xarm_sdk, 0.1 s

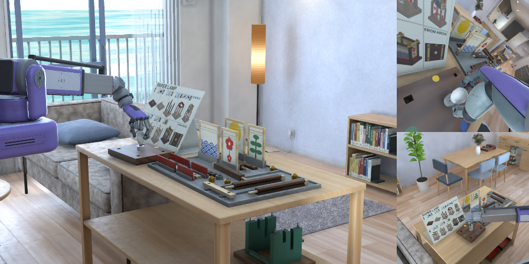R 686 312 877, -1 0 -100, 40 -92 -1, 41, tips 15 19 122, 24 75 123, 6 75 123, -8 32 77, -18 32 68. Base. Camera -584 -1742 1399, 60 78 -21, 79 -61 -1
arm.set_servo_cartesian([685.6, 312.0, 876.8, -179.5, 0.4, 23.6])
arm.set_gripper_position(373)
arm.move_thumb(15.5, 19.4, 121.6)
arm.move_index(23.8, 75.2, 122.7)
arm.move_middle(6.1, 75.3, 122.9)
arm.move_ring(-8.4, 31.5, 76.5)
arm.move_little(-18.3, 32.3, 68.1)
base.move(0.0, 0.0, 0.0)

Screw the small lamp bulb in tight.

arm.set_servo_cartesian([685.8, 312.0, 876.7, -179.9, -0.1, 53.1])
arm.set_gripper_position(376)
arm.move_thumb(15.3, 19.5, 121.4)
arm.move_index(24.6, 74.7, 122.7)
arm.move_middle(6.1, 74.8, 122.8)
arm.move_ring(-8.5, 31.2, 77.8)
arm.move_little(-18.3, 32.3, 70.1)
